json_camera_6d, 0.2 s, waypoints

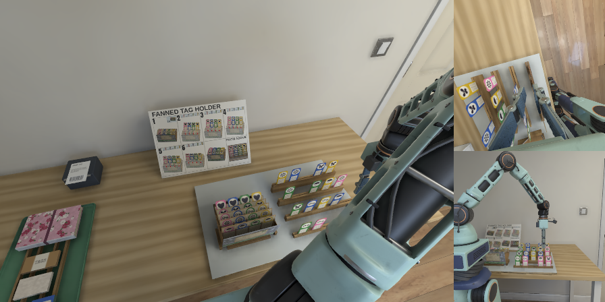R 450 137 715, 2 75 66, 25 63 -73, 20. Base. Head -15 45. Camera 783, 0 -71 -71
{"arm": {"position": [0.450, 0.137, 0.715], "rotation": [0.967, -0.181, 0.179, 0.254, 0.631, -0.733], "gripper": 0.020}, "base": [0.000, 0.000, 0.000], "head": [-0.262, 0.787]}

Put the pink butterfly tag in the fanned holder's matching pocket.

{"arm": {"position": [0.486, 0.177, 0.740], "rotation": [0.967, -0.182, 0.178, 0.254, 0.679, -0.688], "gripper": 0.020}, "base": [0.000, 0.000, 0.000], "head": [-0.247, 0.787]}
